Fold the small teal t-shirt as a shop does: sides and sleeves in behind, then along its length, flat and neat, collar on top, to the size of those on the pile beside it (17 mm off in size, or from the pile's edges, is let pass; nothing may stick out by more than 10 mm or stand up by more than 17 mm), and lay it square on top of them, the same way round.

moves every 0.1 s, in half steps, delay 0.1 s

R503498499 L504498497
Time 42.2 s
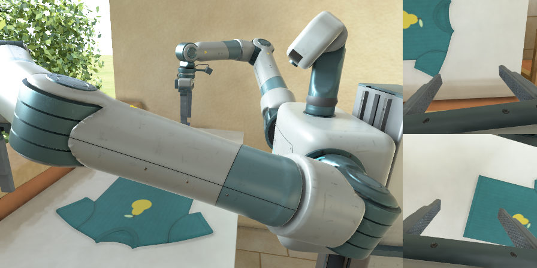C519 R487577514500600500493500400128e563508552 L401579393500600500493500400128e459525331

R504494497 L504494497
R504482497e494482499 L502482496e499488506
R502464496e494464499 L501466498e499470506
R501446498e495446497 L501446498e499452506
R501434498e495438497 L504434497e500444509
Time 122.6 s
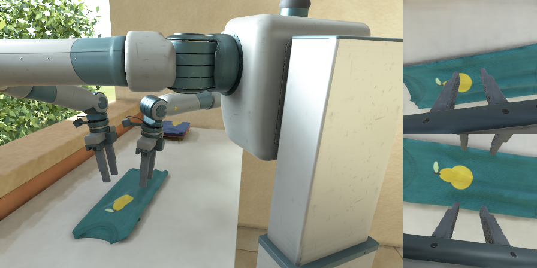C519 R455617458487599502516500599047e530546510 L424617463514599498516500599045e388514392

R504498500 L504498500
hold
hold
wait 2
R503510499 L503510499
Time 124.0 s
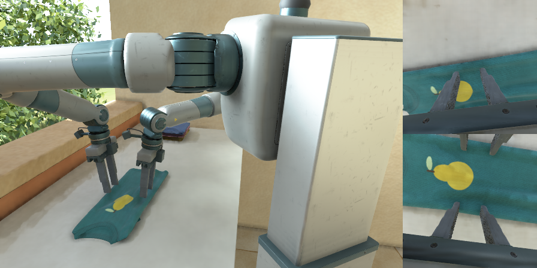C519 R455628459487599502516500599047e531552508 L424628464514599497515500599045e388519396

R503512499
L503502499
hold
hold
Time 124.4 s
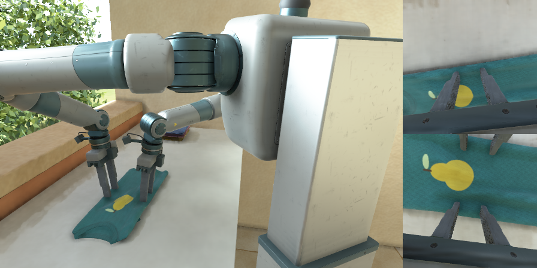C519 R455632459487599502515500599047e532553508 L423631463514599497515500599045e388520397

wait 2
R503502499 L503500499
R503504499 L503502499
R502506501 L503504499
R500506500 L503504499
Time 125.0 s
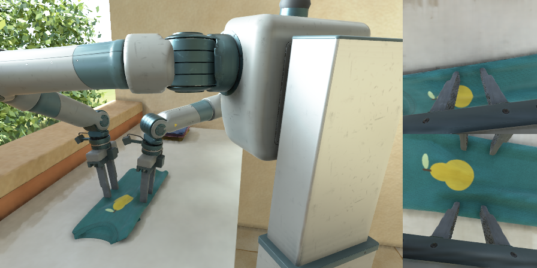C519 R455632459487599502515500599047e532554508 L424632464514599498515500599045e388520398

R500506500 L503504499
R501506498 L503504499
R501506498 L503504499
R503506499 L503504499
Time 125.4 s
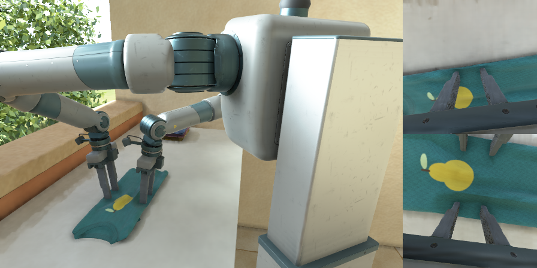C519 R455633459487599502516500599047e532554507 L424633464514599497515500599045e389521398

R503506499 L503504499
R503506499
R501506498 L503502499
L503502499
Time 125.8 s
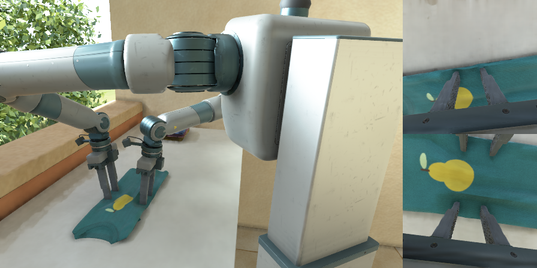C519 R455634459487599502515500599047e532555507 L424634464514599498515500599045e389521398

R503504499
hold
L501502498
hold
L504502497
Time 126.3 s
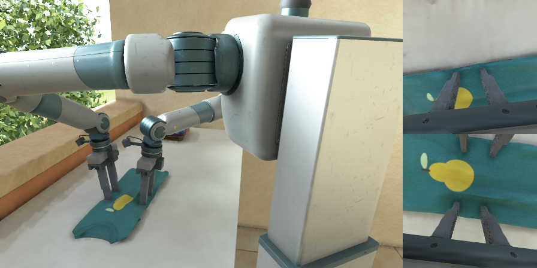C519 R455634459487599502515500599047e532555507 L424634464514599498515500599045e389522399

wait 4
L502502496
hold
L502504496
hold
hold
L504502497500500500500
hold
hold
R503504499500500500493 L502504496500500500493
hold
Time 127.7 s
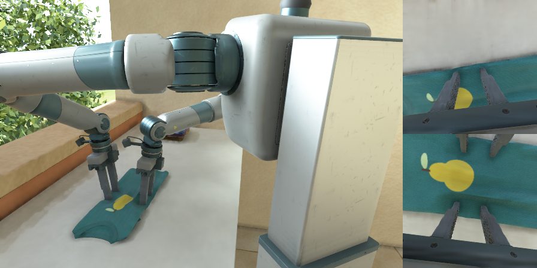C519 R455634459487599502515500599047e532555507 L424634464513599498515500599045e389522398

R503504499500500500493 L502502496500500500493
hold
R502504501500500500493 L503504499498500499493
hold
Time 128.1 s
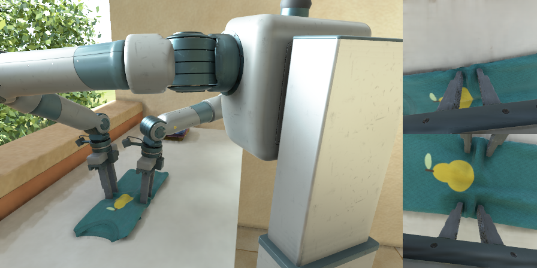C519 R455634459487599502515500599033e532555507 L424634463513599498515499599031e389522398

R502504501500500500493 L503504499498500499493
L501504498500500500500
R502504501500500500493 L502502496500500500493
L502504496
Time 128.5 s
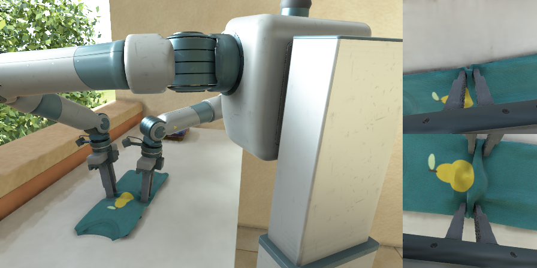C519 R455634459487599502515500599020e532555507 L424634464514599498515500599018e389522399

R503504499500500500495 L502504496500500500496
hold
R503504499502500501497 L503504499500500500497
hold
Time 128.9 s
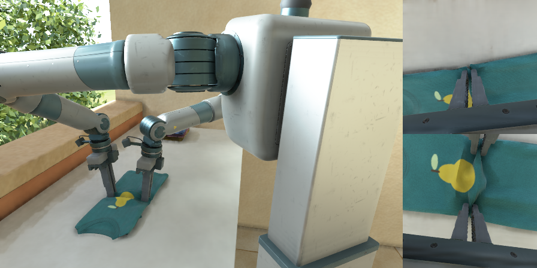C519 R455634459487599502515500599008e532555507 L424634464514599498515500599007e389522398

hold
R502504501500500500500
R502504501500500500497 L502504496500500500497
R502504501500500500504 L502504496500500500504
hold
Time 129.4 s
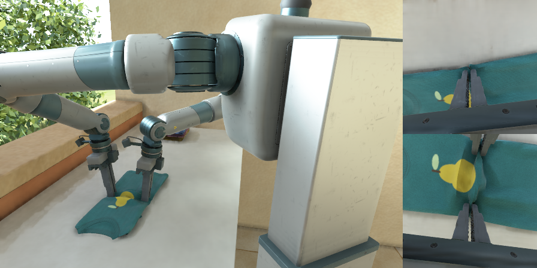C519 R455634459486599502515500599006e532555507 L424634464514599498515500599005e389522398

hold
hold
hold
R502506501
hold
hold
R504504500
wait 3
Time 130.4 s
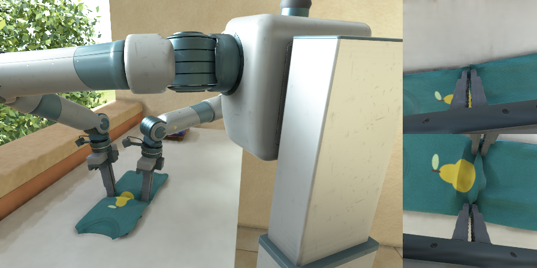C519 R455634459486599502515500599006e532555507 L424634464514599499515499599005e389522398

R502496501 L502496496
R502488501 L502486496
R502478501 L501476498
R503470499 L503468499
R505464498 L503462499
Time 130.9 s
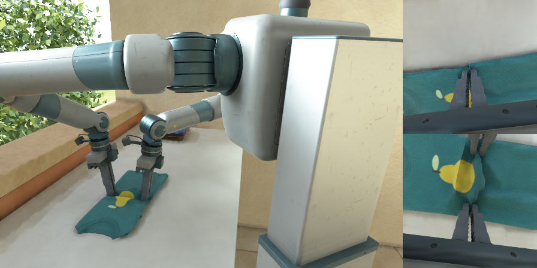C519 R454632459487599502515500599006e532554507 L424632463514599498515500599005e388521397

R504460500 L504460500
R503458499 L503458499
R503456499 L503456499
R503454499 L501452498
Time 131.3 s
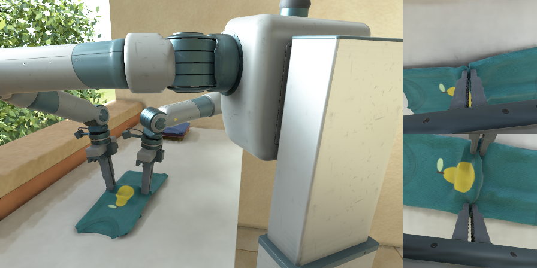C519 R455626459486599502515500599006e531551509 L424626463514599498515499599005e388519395

R503450499 L503450499e499478493
R503448499 L503448499
R503448499 L503448499
R503446499 L503446499
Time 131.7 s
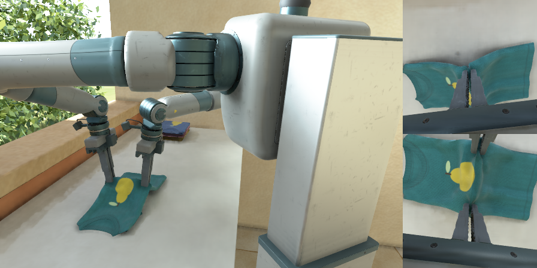C519 R455619459486599502515500599006e531547510 L424618463514599498515499599005e388516393

R503444499 L503446499498500499500
R503444499 L503444499
R503444499 L503444499
R503444499 L503442499
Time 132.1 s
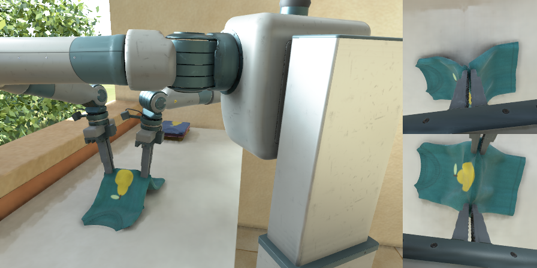C519 R455610459486599502515500599006e530542511 L424610464514599498515500599005e388513390

R503444499 L503442499
R503442499 L501442498
R503444499 L501444498
R503444499 L503444499
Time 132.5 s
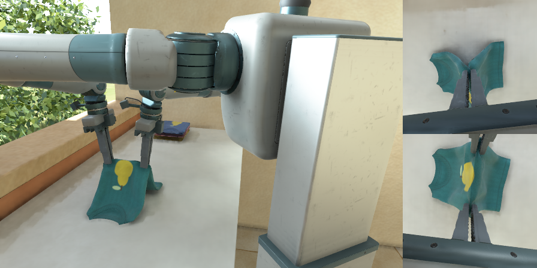C519 R455601459486599502515500599006e529537512 L424601463514599498515500599005e388510388

R503446499 L503446499
R504448500 L503446499499500502500
R504448500 L504448497e502480501
R503450499 L503450499
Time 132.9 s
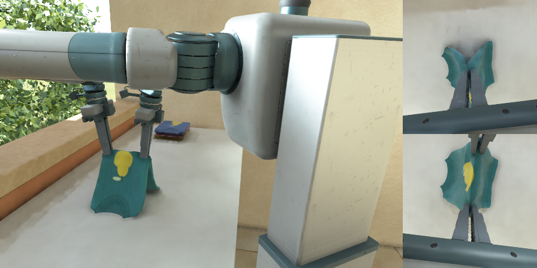C519 R455592459486599502515500599006e528532513 L424592463514599498515500599005e388508386

R503452499 L503452499
R503454499500500500500 L503454499
R503458499 L503456499
R504460497 L503460499
